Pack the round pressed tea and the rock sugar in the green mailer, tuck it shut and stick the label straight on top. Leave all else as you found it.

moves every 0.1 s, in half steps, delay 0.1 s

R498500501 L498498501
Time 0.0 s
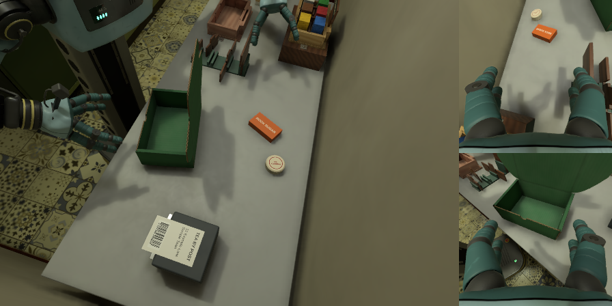C561 R437629336573558535540504408112t519434631i519566631m481566631r481434631e340634352 L545627424512564424405529509112t519566631i519434631m481434631r481566631e493611525

R500500500
R511502500501502504500e510504488
R529504498503506508500e528508471
R552508496504512516500e548512451
R572508493501518521500e567510431
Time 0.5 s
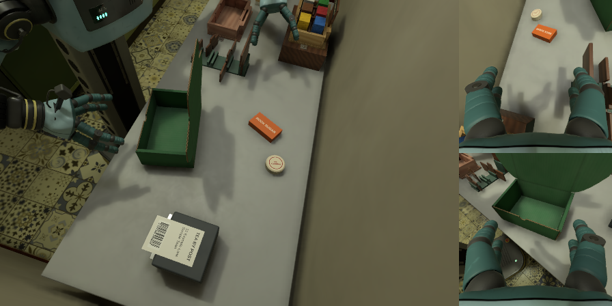C561 R440629336572560534538506408112t519434631i519566631m481566631r481434631e343635348 L545627425512564424405529509112t519566631i519434631m481434631r481566631e493611525

R585506488497526527500e580502416
R591502482493534528500e586490409
R589498474488540526500e587476411
R578492468484544521500e578466421
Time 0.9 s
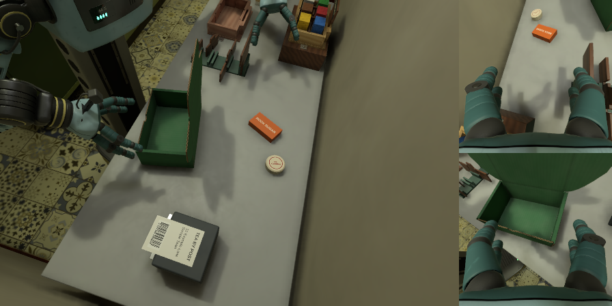C561 R453631334567570524524510404112t519434631i519566631m481566631r481434631e356634334 L545627424512564424405529509112t519566631i519434631m481434631r481566631e493611525

R562488467482544515500e563464433
R546488468482538509500e547466449
R529490475487528505500e530474466
hold
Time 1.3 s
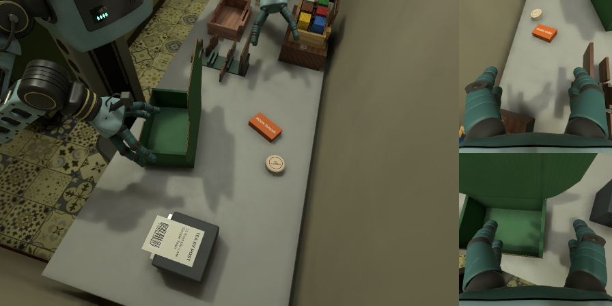C561 R463630328563578503502503400112t519434631i519566631m481566631r481434631e365629325 L545627425512564424405529509112t519566631i519434631m481434631r481566631e493611525

hold
hold
hold
R498498501
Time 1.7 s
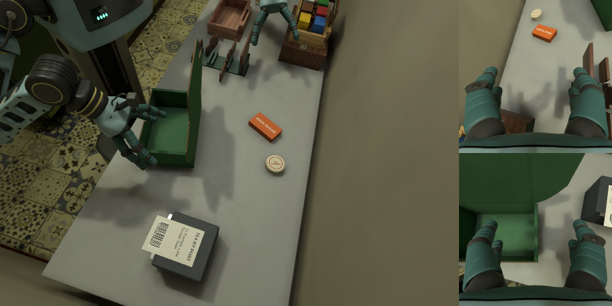C561 R465629327563578498497500400112t519434631i519566631m481566631r481434631e366628324 L545627425512564424405529509112t519566631i519434631m481434631r481566631e493611525

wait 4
R496498501
hold
hold
hold
R500504500t500505500i500495500m500495500r500505500 L497492497496504499500t500490500i500510500m500510500r500490500
R502510499 L497482491492508501500t500496501i500506502m500506502r500494502
R504520501t500505500 L495464481482514502500t500497500i500503500m500503500r500497500
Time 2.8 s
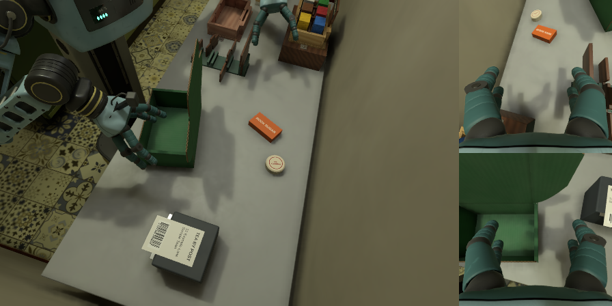C561 R465630327563578498497500400108t519438631i519562631m481562631r481438631e365628324 L545626424511563423405529510104t519560632i519440632m481440632r481560632e493611524

R506530500t500504500i500496500m500496500r500504500 L494450472474520505500t500496499i500503499m500503499r500497499
R511538500t500505500i500496500m500496500r500504500 L493438464468526505500t500497499i500502499m500502499r500498499
R511544500500502500500t500504500i500496500m500496500r500504500 L492430460464530507500t500497499i500503499m500503499r500497499
R511544500t500504500i500496500m500496500r500504500 L493430456465528509500t500496501i500505501m500505501r500495501
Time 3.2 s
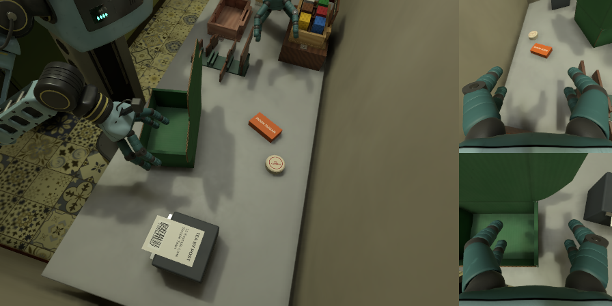C561 R466635327563578498497500400097t519444631i519557631m481557631r481443631e365629325 L544617418499551414406528518099t519557631i519442631m481442631r481558631e497610522

R511544500t500504500i500496500m500496500r500504500 L495434451465526510500t500490502i500514502m500514502r500486502
R509540501t500504500i500496500m500496500r500504500 L497444444471522515500t500499500i500501500m500501500r500499500
R506538500t500504500i500496500m500496500r500504500 L500456436477516519500t500503499
R506534500t500504500i500496500m500496500r500504500 L504472424484510525500
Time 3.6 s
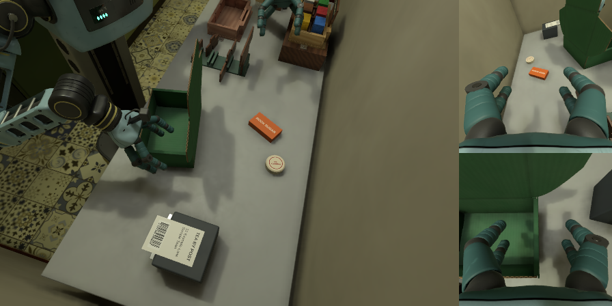C561 R468642327563578498496500400088t519449631i519553631m481553631r481447631e364631327 L544608410484535408407525526090t519554631i519447632m481447632r481553632e504608516

R504532501t500504500i500496500m500496500r500504500e497514514 L506486411491504529500
R504530501t500504500i500496500m500496500r500504500 L507500397500498534500
R503528501t500504500i500496500m500496500r500504500 L509510390505494538500
R500522500t500504500i500496500m500496500r500504500 L510518386511490543500
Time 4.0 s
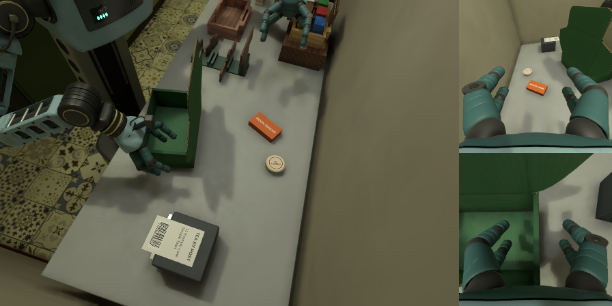C561 R469647327563578498496500400079t519454631i519548631m481548631r481452631e364633329 L545607395477529407404508526094t519556631i519445631m481445631r481555631e512614503

R500514500t500504500i500496500m500496500r500504500 L511522383512488545500
Rt500504500i500496500m500496500r500504500 L513524383514488544500
R498504501t500504500i500496500m500496500r500504500 L513524383514488544500
Rt500505500i500496500m500496500r500504500 L512526385515486541500
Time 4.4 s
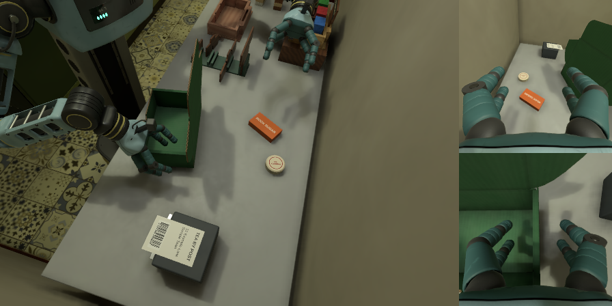C561 R469649326563578498496500400069t519458631i519544631m481544631r481456631e363633329 L548610376475529408404483521095t519556631i519445631m481445631r481555631e517616485

R498500501t500505500i500496500m500496500r500504500 L509528390516486539500
Rt500505500i500496500m500496500r500504500 L506530400519484529500
Rt500505500i500496500m500496500r500504500 L501532410521482522500
Rt500505500i500496500m500496500r500504500 L497536422525482510500
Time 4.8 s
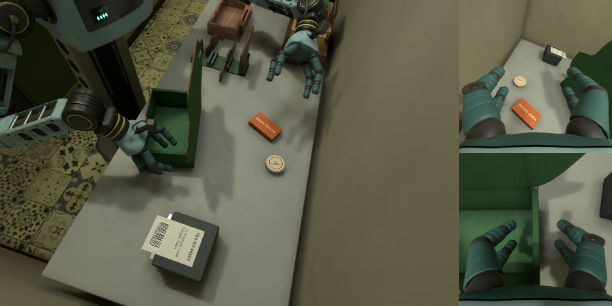C561 R469649326563578498496500400059t519465631i519540631m481540631r481460631e363633329 L549615359475534409408464511095t519556631i519445631m481445631r481555631e519615470

Rt500505500i500496500m500496500r500504500 L493538432528480501500
Rt500505500i500495500m500495500r500505500 L488542445532480488500
Rt500505500i500495500m500495500r500505500 L485544452534480481500
Rt500505500i500495500m500495500r500505500 L481546460536480476500
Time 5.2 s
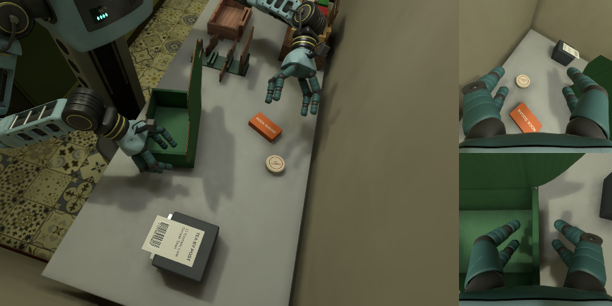C561 R469649326563578498496500400048t519471631i519535631m481535631r481465631e363633329 L548622349485549414406466496095t519556631i519445631m481445631r481555631e520611463

Rt500506500i500495500m500495500r500505500 L480546463537482474500
Rt500506500i500495500m500495500r500505500 L480546463537482472500
Rt500506500i500494500m500494500r500506500 L480546463537482472500
Rt500506500i500494500m500494500r500506500 L480544463537482472500
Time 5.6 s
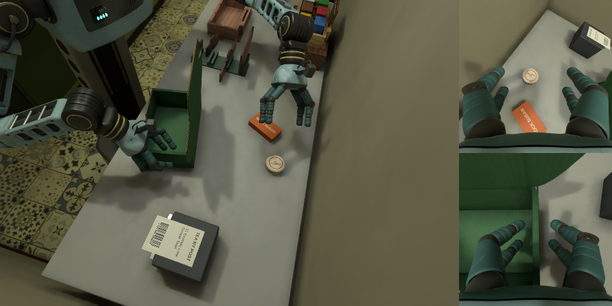C561 R469649326563578498496500400035t519478631i519529632m481529632r481471631e363633329 L545631343502567425403482482095t519556631i519445631m481445631r481555631e520607456

Rt500506500i500494500m500494500r500506500 L481540466533484473500
Rt500506500i500494500m500494500r500506500 L486530473526486478500
Rt500506500i500494500m500494500r500506500 L491522482520490484500
Rt500506500i500494500m500494500r500506500
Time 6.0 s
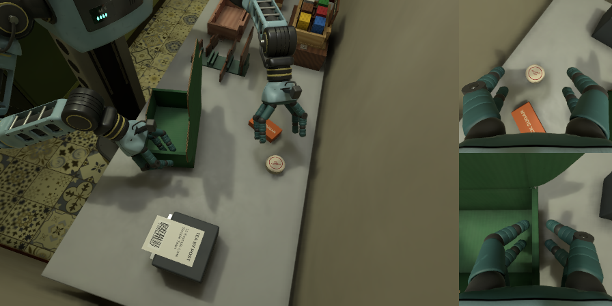C561 R469649326563578498496500400020t519485631i519522632m481522632r481478631e363633329 L543637338516576438404498472095t519556631i519445631m481445631r481555631e519603447

Rt500506500i500494500m500494500r500506500 L497504497
Rt500506500i500494500m500494500r500506500 L498500501501498497500
Rt500506500i500494500m500494500r500506500
Rt500505500i500494500m500494500r500506500
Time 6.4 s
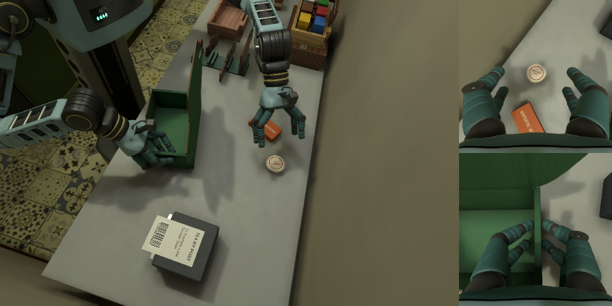C561 R469649326563578498496500400007t519492632i519516632m481516632r481485632e363633329 L543637338518578440404500471095t519556631i519445631m481445631r481555631e518603446

Rt500501499i500499499m500499499r500506499
Rr500506500
Rr500506500
Rr500505500 L498500505
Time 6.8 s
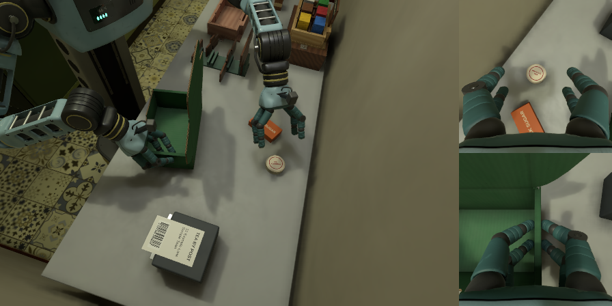C561 R469649326563578498496500400008t519492631i519516631m481516631r481491631e363633329 L543637338519578440404500471095t519556631i519445631m481445631r481555631e518603446

R501498504t500503499i500496499m500496499r500503499
Rt500508497i500488496m500488496r500509495
Rt500512494i500481492m500481492r500516491
Rt500512494i500480491m500480491r500517490
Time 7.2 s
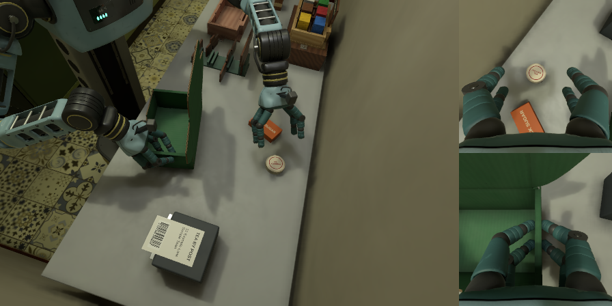C561 R470649327563578498496500400004t519494631i519514631m481514631r481494630e363633329 L543638338519578440404500471095t519556631i519445631m481445631r481555631e518603446

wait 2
R497500499499502498500 L500502500t500494500i500509500m500509500r500491500
R495500493499506498500 L501508496
R493498488500512500500 L502520489t500495500i500504500m500504500r500496500
R491498480500518500500 L503530480t500495500i500504500m500504500r500496500
